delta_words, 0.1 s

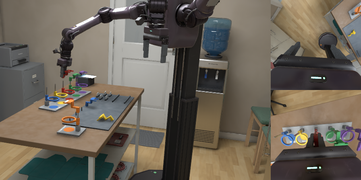R -469 486 1938, -16 99 5, 33 1 94, 13. L 88 202 1187, 0 100 0, -53 0 85, 110. Base. Camera 661, 1 28 96, 100 -5 0

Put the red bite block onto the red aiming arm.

R down 8 near 1 tipaway 0 close 13 L right 0 B500500500
